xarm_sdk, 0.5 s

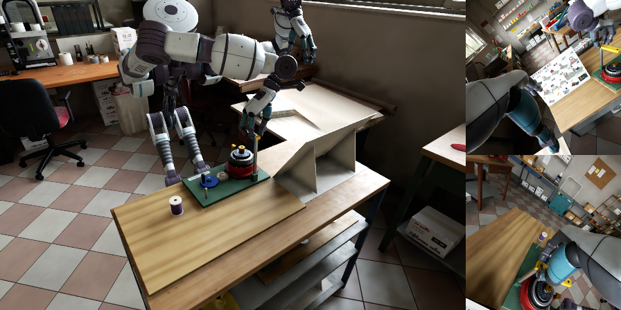R 751 76 254, -1 -3 -100, 6 -100 3, 17, tips 22 37 153, 30 74 155, 6 75 155. L 477 483 424, 0 0 -100, -100 0 0, 119, tips 21 14 152, 30 -130 154, 6 -130 154. Base. Camera 1467 -424 746, -72 41 -56, 49 87 0
right.set_servo_cartesian([750.5, 75.7, 254.3, 178.5, 0.5, 3.6])
right.set_gripper_position(122)
right.move_thumb(21.6, 37.3, 153.1)
right.move_index(29.9, 74.4, 154.8)
right.move_middle(6.0, 75.1, 155.0)
left.set_servo_cartesian([476.6, 483.2, 423.8, 180.0, 0.0, -90.0])
left.set_gripper_position(850)
left.move_thumb(21.5, 13.6, 151.9)
left.move_index(29.9, -129.6, 153.6)
left.move_middle(5.8, -130.1, 154.5)
base.move(0.0, 0.0, 0.0)

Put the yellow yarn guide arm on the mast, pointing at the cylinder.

right.set_servo_cartesian([750.7, 75.7, 254.0, 178.5, 0.5, 3.6])
right.set_gripper_position(136)
right.move_thumb(21.5, 35.9, 153.1)
right.move_index(29.9, 75.3, 154.7)
right.move_middle(5.9, 76.1, 155.0)
left.set_servo_cartesian([476.8, 483.2, 423.7, 180.0, 0.0, -90.0])
